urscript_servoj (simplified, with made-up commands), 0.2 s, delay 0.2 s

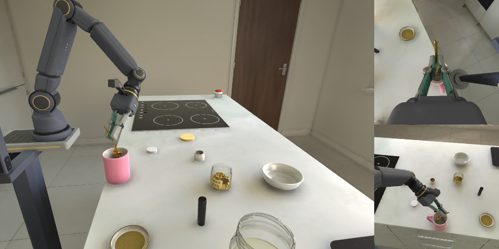R joints -6 19 -19 121 -49 65 130, 373 -218 1076, -32 -70 -64, -92 38 4, 4. Camera 500 -844 1340, 15 92 -36, 99 -15 2
servoj([-0.1105, 0.3240, -0.3299, 2.1192, -0.8500, 1.1258, 2.2734])
rq_move(245)

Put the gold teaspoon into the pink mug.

servoj([-0.1058, 0.4419, -0.3245, 2.1597, -0.8567, 0.9858, 2.3801])
rq_move(255)
